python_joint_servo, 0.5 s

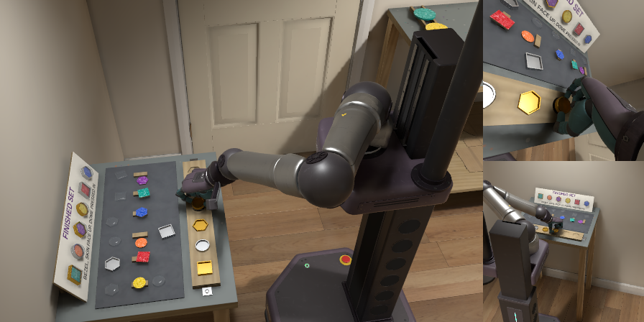R joints -57 77 -58 122 133 25 -70, 471 -41 861, -7 -16 -98, 90 -44 0, 19, tips 17 23 106, 17 70 108, 6 44 67, -10 41 60, -22 41 54. Torso joints 767. Base. Camera 486 878 1917, -10 -71 -70, -99 15 -1
arm.servo_j([-0.995, 1.340, -1.018, 2.136, 2.313, 0.442, -1.224])
arm.gripper.move(0.019)
arm.move_thumb(0.017, 0.023, 0.106)
arm.move_index(0.017, 0.070, 0.108)
arm.move_middle(0.006, 0.044, 0.067)
arm.move_ring(-0.010, 0.041, 0.060)
arm.move_little(-0.022, 0.041, 0.054)
torso.move(0.767)
base.move(0.000, 0.000, 0.000)

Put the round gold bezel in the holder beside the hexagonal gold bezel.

arm.servo_j([-1.000, 1.359, -1.005, 2.123, 2.328, 0.436, -1.216])
arm.gripper.move(0.004)
arm.move_thumb(0.017, 0.026, 0.105)
arm.move_index(0.018, 0.066, 0.107)
arm.move_little(-0.021, 0.040, 0.055)
